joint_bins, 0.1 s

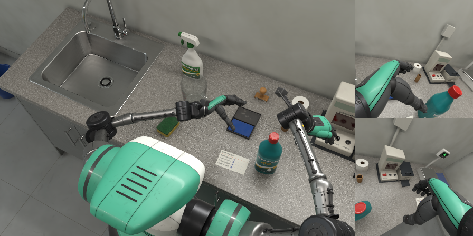R joints -3 135 25 116 100 -81 84, 415 -313 401, -4 -3 -100, 71 -70 0, 70, tips 15 4 125, 21 89 125, 4 89 125, -12 89 122, -27 91 108. L joints 52 41 -57 120 37 -48 99, 479 -46 263, 9 -84 -54, -100 -9 -4, 96, tips 15 12 123, 21 -106 124, 4 -106 125, -13 -107 122, -28 -104 102. Torso joints 383. Camera -247 -284 1464, 43 31 -85, 47 -88 -8

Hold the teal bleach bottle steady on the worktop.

113 130 139 129 122 126 143 157 128 119 128 128 131 128 128 128 128 128 128 128 128 127 128 107 125 131 127 107 145 140 255 128 128 128 128 128 128 128 128 128 128 128 128 128 128 128 129
